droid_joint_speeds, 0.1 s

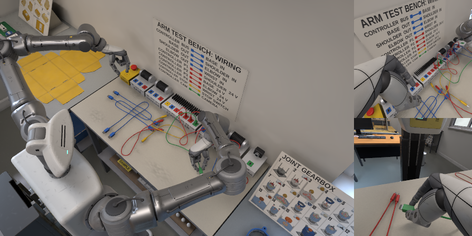R joints 83 47 -89 89 130 -97 -80, 528 -216 883, -25 -40 -88, -81 58 -3, 2, tips 16 37 134, 17 63 135, 7 47 71, -11 45 63. L joints 108 99 -98 120 117 -45 21, 562 329 1122, -13 -32 -94, -93 37 0, 13, tips 15 -30 134, 17 -71 135, 7 -47 80, -11 -44 71. Torso joints 681. Base. Camera 10 -552 2058, 44 42 -79, 69 -73 0

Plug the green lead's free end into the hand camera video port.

[-0.02, 0.38, 0.17, 0.13, 0.13, 0.37, 0.21, 1.00, 0.000, 0.000, 0.000, 0.000, 0.000, 0.000, 0.000, 0.005, -0.010, 0.000, 0.008, -0.010, 0.00, 0.00, 0.00, 0.00, 0.00, 0.00, 0.00, 0.88, 0.000, 0.000, 0.000, 0.000, 0.000, 0.000, 0.000, 0.000, 0.000, 0.000, 0.000, 0.000, 0.002, 0.000, 0.000, 0.00]
